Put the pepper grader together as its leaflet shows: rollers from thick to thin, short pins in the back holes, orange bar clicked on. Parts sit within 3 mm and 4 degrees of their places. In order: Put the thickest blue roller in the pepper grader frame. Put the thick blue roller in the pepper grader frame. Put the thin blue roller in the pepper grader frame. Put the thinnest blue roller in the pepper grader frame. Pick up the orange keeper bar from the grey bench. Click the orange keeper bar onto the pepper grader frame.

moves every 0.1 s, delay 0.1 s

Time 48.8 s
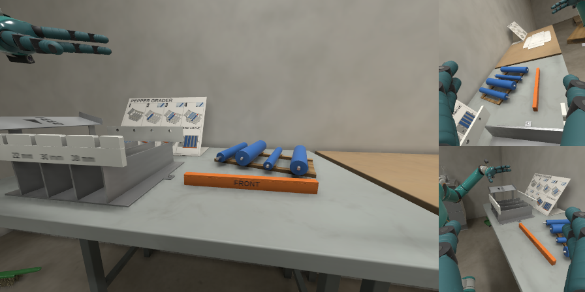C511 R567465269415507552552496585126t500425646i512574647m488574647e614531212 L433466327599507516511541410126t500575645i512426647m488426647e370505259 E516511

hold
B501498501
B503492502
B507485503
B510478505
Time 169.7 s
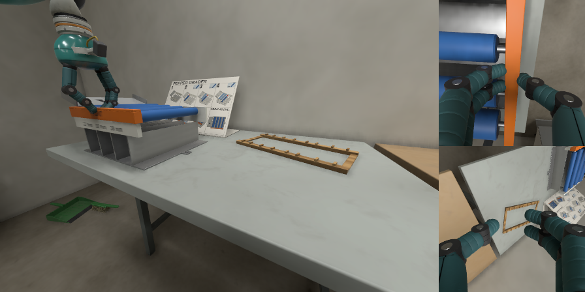C517 R587458248459574554438434542031t500475645i512524646m488523647e629476178 L423503344504600504453505412010t500514644i512487647m488487646e373463288 E534517

L500496501
L500495501
hold
L500495501501500499500
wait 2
L500500500500500500500
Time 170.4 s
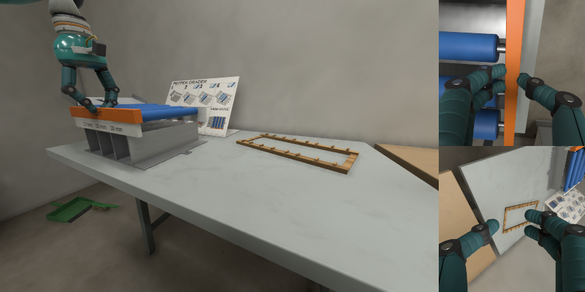C517 R587458248459574554438434542031t500475645i512524646m488523647e629476178 L423503344505600504453506412010t500514645i512487647m488487646e373463288 E534517

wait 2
L500499500
Lt500469481i500527486m500525487
Lt500486494i500512496m500511496
Lt500501500i500499500m500499500
Lt500502500i500498500m500498500
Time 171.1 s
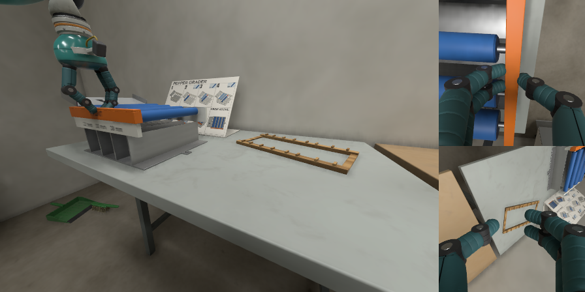C517 R587458248459574554438434542031t500475645i512524646m488523647e629476178 L423503344505600504453506412012t500515645i512486647m488486647e373463288 E534517

Lt500503500i500497500m500497500
Lt500503500i500497500m500497500
Lt500505500i500495500m500495500
Lt500503500i500496499m500496500
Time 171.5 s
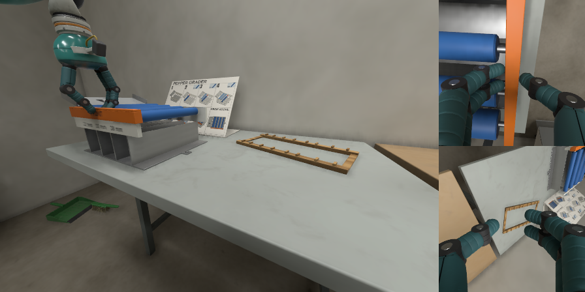C517 R587458248459574554438434542031t500475645i512524646m488523647e629476178 L423503344505600504453506412019t500519645i512483647m488483647e373463288 E534517

hold
hold
hold
L500493500
L500484501
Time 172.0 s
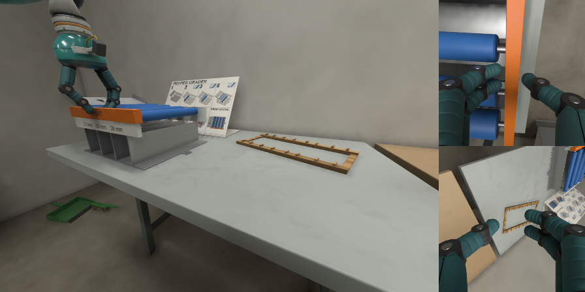C517 R587458248459574554438434542031t500475645i512524646m488523647e629476178 L423503344505600504453506412025t500521645i512480646m488480647e373463288 E534517

L500476501501500500500
L500470499502500501500e502485501
L501466496506500502500e500479495
L502465494511500504500e499483493
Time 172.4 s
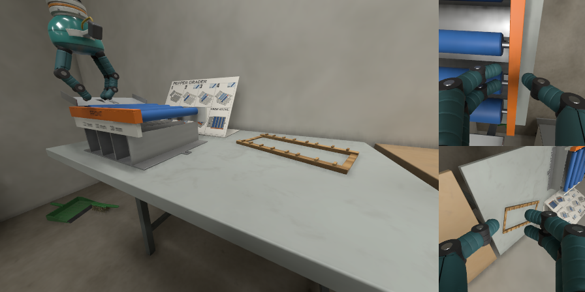C517 R587458248459574554438434542031t500475645i512524646m488523647e629476178 L423493344505600506453507412025t500521645i512479646m488479647e374460289 E534517

L503468492515500505500e497488490
L503472491516500505500e497492490
L503476491516500505500
L502479492515500505500e498499494
